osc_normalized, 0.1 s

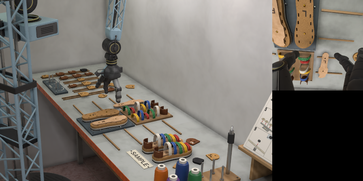R 383 -290 109, 0 1 -100, 39 92 1, 117, tips 0 -74 176, 30 125 157, 0 67 178, -30 125 157. Base. Camera -1354 -1748 1020, 75 56 -36, 60 -80 1

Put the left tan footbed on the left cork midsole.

[0.143, -0.008, 0.037, 0.005, 0.004, -0.018, -0.31, 0.000, 0.016, 0.001, 0.000, 0.000, 0.000, 0.000, -0.019, 0.001, 0.000, 0.000, 0.000, 0.000, 0.000, 0.000]
